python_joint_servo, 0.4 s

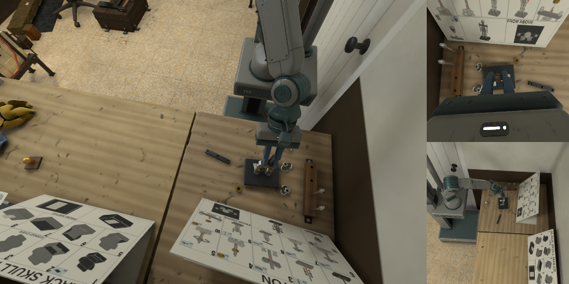R joints 55 23 68 126 121 -25 51, 540 34 968, 48 5 -88, 10 -99 0, 18. Torso joints 476. Base. Camera 760 -78 1526, -40 -11 -91, -21 98 -2
arm.servo_j([0.954, 0.402, 1.191, 2.203, 2.115, -0.444, 0.885])
arm.gripper.move(0.018)
torso.move(0.476)
base.move(0.000, 0.000, 0.000)

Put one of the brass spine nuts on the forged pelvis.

arm.servo_j([0.936, 0.404, 1.171, 2.206, 2.097, -0.436, 0.903])
arm.gripper.move(0.000)
